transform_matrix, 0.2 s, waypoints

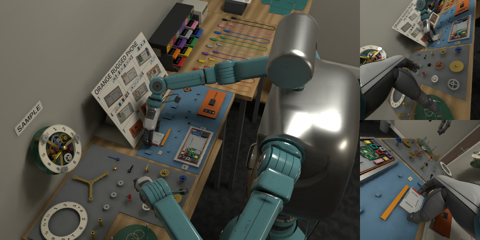R 567 -57 13, 0 0 -100, 3 100 0, 62, tips 15 7 124, 21 84 126, 4 84 125. L 422 302 149, 0 0 -100, -77 64 0, 96, tips 15 12 123, 21 -106 124, 4 -106 125. Base. Camera 88 891 1253, 24 -64 -73, -94 -34 -1
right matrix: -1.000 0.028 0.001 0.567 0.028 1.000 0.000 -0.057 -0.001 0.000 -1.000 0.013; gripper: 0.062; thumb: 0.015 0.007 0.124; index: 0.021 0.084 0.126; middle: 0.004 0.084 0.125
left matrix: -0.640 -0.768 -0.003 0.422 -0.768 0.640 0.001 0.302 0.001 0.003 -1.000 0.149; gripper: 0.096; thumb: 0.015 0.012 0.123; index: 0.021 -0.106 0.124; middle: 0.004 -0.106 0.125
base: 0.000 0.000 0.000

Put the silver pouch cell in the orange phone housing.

right matrix: -1.000 0.029 0.000 0.564 0.029 1.000 -0.004 -0.058 0.000 -0.004 -1.000 0.022; gripper: 0.047; thumb: 0.015 0.015 0.124; index: 0.021 0.080 0.125; middle: 0.004 0.079 0.125
left matrix: -0.640 -0.768 -0.003 0.422 -0.768 0.640 0.001 0.302 0.001 0.004 -1.000 0.150
